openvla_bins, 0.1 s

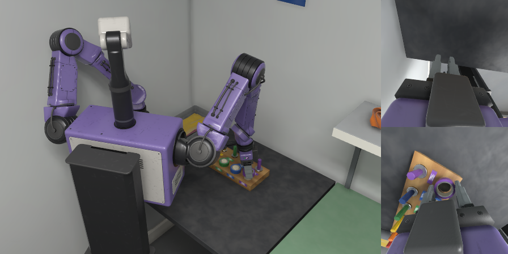R 241 181 1641, 19 82 55, -8 57 -82, 50. L -210 43 1677, 2 82 57, 71 39 -58, 20. Base. Camera 1159, -2 -82 -57

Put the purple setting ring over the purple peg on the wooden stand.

128 130 129 128 128 128 114 128 128 128 128 128 128 55 128 128 128
